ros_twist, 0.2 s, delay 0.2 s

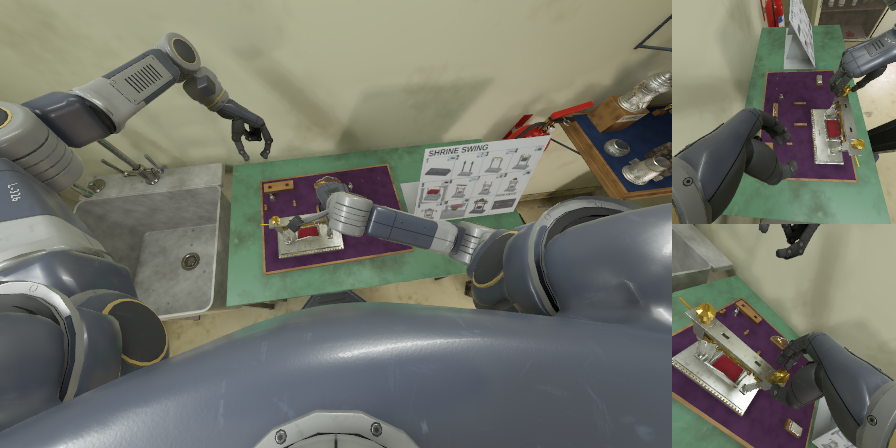R 367 -28 253, 0 0 -100, 99 15 0, 32, tips 15 23 125, 24 69 126, 6 70 126, -10 40 60, -22 39 55. L 530 146 332, -51 10 -86, -34 89 30, 32, tips 15 -23 124, 23 -70 126, 7 -70 125, -10 -40 66, -22 -39 60. Base. Head -9 67. Camera 92 -7 823, 38 -6 -92, -15 -99 0

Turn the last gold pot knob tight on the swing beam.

right_twist: {linear: {x: -0.004, y: -0.004, z: -0.003}, angular: {x: -0.02, y: -0.01, z: 1.62}}
right_gripper: {position: 0.031}
right_thumb: {thumb_x: 0.000, thumb_y: 0.000, thumb_z: 0.000}
right_index: {index_x: -0.005, index_y: -0.001, index_z: 0.000}
right_middle: {middle_x: 0.000, middle_y: -0.006, middle_z: 0.000}
right_ring: {ring_x: 0.002, ring_y: -0.002, ring_z: 0.006}
right_little: {little_x: -0.002, little_y: -0.004, little_z: 0.005}
left_twist: {linear: {x: 0.000, y: -0.002, z: 0.000}, angular: {x: 0.00, y: 0.00, z: 0.00}}
left_gripper: {position: 0.032}
left_thumb: {thumb_x: 0.000, thumb_y: 0.000, thumb_z: 0.000}
left_index: {index_x: 0.000, index_y: 0.000, index_z: 0.000}
left_middle: {middle_x: 0.000, middle_y: 0.000, middle_z: 0.000}
left_ring: {ring_x: 0.000, ring_y: 0.000, ring_z: 0.000}
left_little: {little_x: 0.000, little_y: 0.000, little_z: 0.000}
cmd_vel: {linear: {x: 0.000, y: 0.000}, angular: {z: 0.00}}
head: {pan: 0.00, tilt: 0.00}
